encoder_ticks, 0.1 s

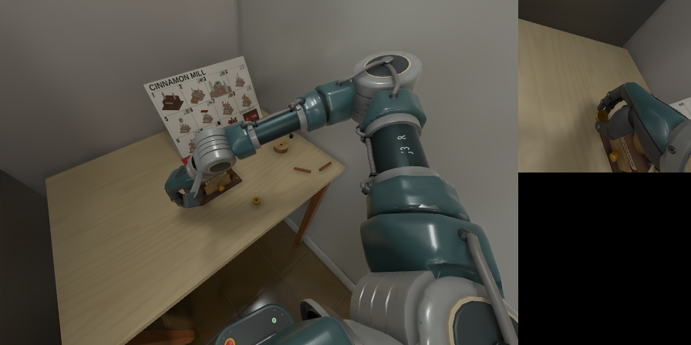R joints 102 38 -112 120 69 -40 35, 450 35 97, 0 0 -100, 53 85 0, 19, tips 15 26 124, 24 60 126, 6 61 126, -10 41 60, -21 41 54. Torso joints 677. Base. Camera 124 -33 554, 59 -25 -77, -40 -92 0
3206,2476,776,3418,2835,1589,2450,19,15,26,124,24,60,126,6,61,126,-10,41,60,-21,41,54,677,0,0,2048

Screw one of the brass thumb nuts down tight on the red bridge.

3258,2521,791,3348,3051,1588,2215,4,18,41,120,23,51,123,6,54,123,-10,42,57,-21,41,52,677,0,0,2048
